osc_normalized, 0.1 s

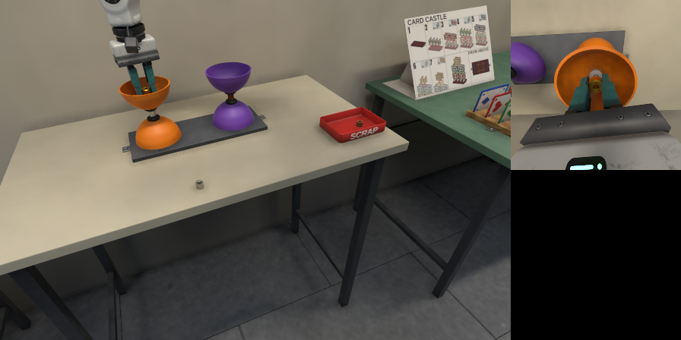R 822 334 155, 0 0 -100, -13 99 0, 24. Base. Camera 20 346 461, 74 -27 -61, -38 -93 -5

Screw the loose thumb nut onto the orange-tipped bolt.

[0.001, 0.000, -0.012, 0.000, 0.000, 0.000, 1.00, 0.000, 0.000, 0.000]
